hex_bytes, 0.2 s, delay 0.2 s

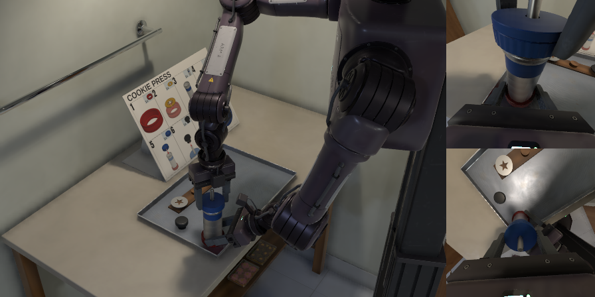R -30 939 1090, 0 100 0, 91 0 42, 64. L -27 1056 1090, -82 52 26, 30 -1 95, 62. Base. Camera 1082, 0 58 82, 100 0 0

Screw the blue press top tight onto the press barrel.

800800800805802D69819800800800800800800868800800800
